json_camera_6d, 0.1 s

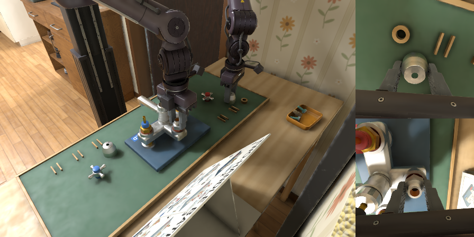R 0 11 696, 3 75 66, 73 43 -53, 29. L 209 -89 911, 4 75 66, -58 55 -60, 43. Base. Camera 580, -4 -75 -66
{"right": {"position": [0.000, 0.011, 0.696], "rotation": [0.684, -0.497, 0.535, 0.729, 0.432, -0.531], "gripper": 0.029}, "left": {"position": [0.209, -0.089, 0.911], "rotation": [0.816, 0.360, -0.453, -0.578, 0.555, -0.599], "gripper": 0.043}, "base": [0.000, 0.000, 0.000]}

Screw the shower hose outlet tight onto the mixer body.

{"right": {"position": [0.000, 0.011, 0.696], "rotation": [0.940, -0.251, 0.231, 0.339, 0.611, -0.715], "gripper": 0.001}, "left": {"position": [0.209, -0.089, 0.911], "rotation": [0.816, 0.359, -0.454, -0.577, 0.555, -0.599], "gripper": 0.033}, "base": [0.000, 0.000, 0.000]}
